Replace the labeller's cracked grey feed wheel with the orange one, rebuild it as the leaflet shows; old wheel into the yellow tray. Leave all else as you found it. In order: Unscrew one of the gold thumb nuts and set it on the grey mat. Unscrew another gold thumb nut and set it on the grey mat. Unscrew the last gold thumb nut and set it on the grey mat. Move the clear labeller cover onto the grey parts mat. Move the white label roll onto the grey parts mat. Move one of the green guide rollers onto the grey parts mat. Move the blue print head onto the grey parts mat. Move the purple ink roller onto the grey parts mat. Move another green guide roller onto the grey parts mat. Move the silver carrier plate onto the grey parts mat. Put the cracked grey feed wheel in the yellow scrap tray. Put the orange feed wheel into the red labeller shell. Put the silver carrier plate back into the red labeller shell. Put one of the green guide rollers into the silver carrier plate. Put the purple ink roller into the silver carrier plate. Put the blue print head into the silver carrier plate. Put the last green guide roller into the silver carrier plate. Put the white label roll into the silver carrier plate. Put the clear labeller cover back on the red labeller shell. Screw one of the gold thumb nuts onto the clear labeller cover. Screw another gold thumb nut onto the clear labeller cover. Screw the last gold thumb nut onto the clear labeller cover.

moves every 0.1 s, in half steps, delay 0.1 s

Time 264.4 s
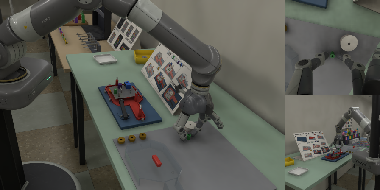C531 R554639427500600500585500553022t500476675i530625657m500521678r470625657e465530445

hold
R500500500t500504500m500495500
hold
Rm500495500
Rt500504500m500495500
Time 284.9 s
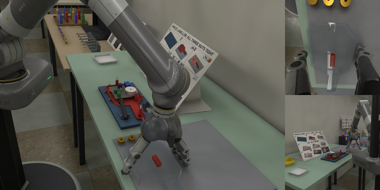C531 R521638389500600500592500539152t500407676i530589681m500590678r470591678e449517432

hold
hold
Rt500509500i500494497m500492500r500491500
Rt500512500i500490497m500488500r500487500
Rt500512500m500488500r500488500
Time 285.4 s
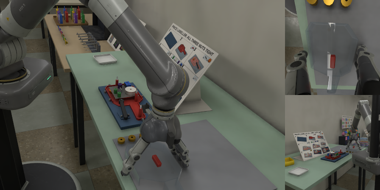C531 R521638389500600500592500539151t500412676i530585682m500586679r470586678e449517432

Rt500509499i500496497m500489499r500489500
Rt500507500i500491499m500489500r500489500
Rt500497500i500490500m500496500r500495500
Rt500500501i500500501m500499500r500500501
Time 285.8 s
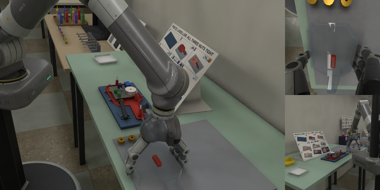C531 R521638389500600500592500539130t500420676i530574678m500573678r470573678e449517432

Rt500510503i500501501m500497501r500498501
Rt500521505i500497502m500492502r500494502
Rt500521504i500491502m500491502r500490502
R502488499t500521502i500488501m500486501r500486501
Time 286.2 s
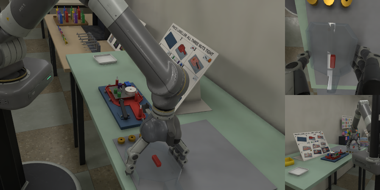C531 R521638389500600500592500539128t500422677i530574679m500574678r470574679e449517432

R503466501m500485501r500485501
R500440500
R498420501i500490501m500487501
R497420509i500491501
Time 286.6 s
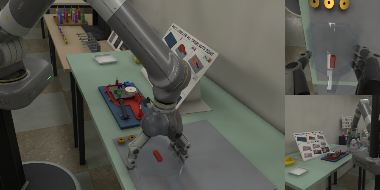C531 R521629389500600500592500539127t500421676i530572679m500572678r470572678e445512434

R492432524
R487454549
R481478573
R474494596
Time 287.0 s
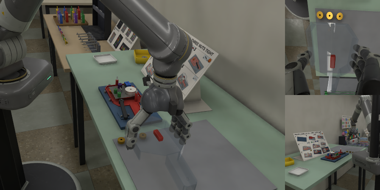C531 R519616397500600500592500539128t500421676i530572679m500572678r470572678e438505440

R467500615
R464498624
R463498627
R465500626
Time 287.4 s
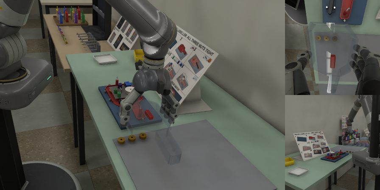C531 R512616423501600499592500539128t500421676i530572679m500572678r470572678e428498451

R465500626
R464498624
R463498627
R465498626
